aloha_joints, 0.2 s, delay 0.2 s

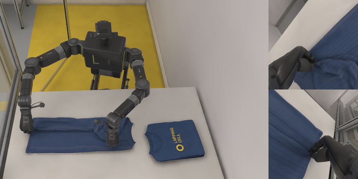R joints 99 44 -86 60 86 -63 2, 683 -337 830, -13 -4 -99, 96 25 -14, 0, tips 14 41 124, 22 51 126, 5 52 126, -13 50 122, -28 52 110. L joints 106 21 -98 52 90 -79 36, 664 174 835, -42 -3 -91, -90 -8 42, 0, tips 13 -42 125, 22 -52 126, 2 -52 126, -13 -50 122, -28 -52 110. Torso joints 168. Base. Camera 1600 350 2465, -65 -4 -76, -15 99 8
[1.852, 0.368, -1.709, 0.901, 1.578, -1.372, 0.624, 0.00, 0.013, -0.042, 0.125, 0.022, -0.052, 0.126, 0.002, -0.052, 0.126, -0.013, -0.050, 0.122, -0.028, -0.052, 0.110, 1.728, 0.762, -1.500, 1.047, 1.506, -1.096, 0.032, 0.00, 0.014, 0.041, 0.124, 0.022, 0.051, 0.126, 0.005, 0.052, 0.126, -0.013, 0.050, 0.122, -0.028, 0.052, 0.110, 0.168, 0.000, 0.000, 0.000]

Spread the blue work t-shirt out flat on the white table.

[1.858, 0.363, -1.705, 0.890, 1.581, -1.380, 0.617, 0.34, 0.015, -0.023, 0.124, 0.021, -0.071, 0.126, 0.005, -0.070, 0.125, -0.012, -0.070, 0.121, -0.027, -0.071, 0.110, 1.731, 0.765, -1.494, 1.050, 1.509, -1.098, 0.030, 0.32, 0.015, 0.024, 0.125, 0.021, 0.070, 0.125, 0.004, 0.070, 0.125, -0.013, 0.069, 0.122, -0.027, 0.071, 0.109, 0.168, 0.000, 0.000, -0.001]
